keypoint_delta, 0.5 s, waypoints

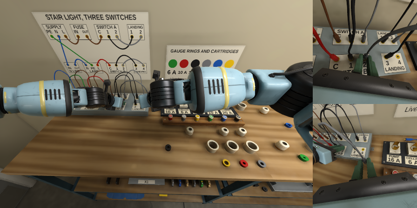R -32 322 376, -24 69 68, 94 1 33, 13. L -201 410 468, 19 71 68, 96 0 -27, 12. Base. Head 0 42. Camera 471, 0 67 75, 100 0 0

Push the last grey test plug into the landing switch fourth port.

R500501503512500503488500495 L501498502488505499511505493 E500500
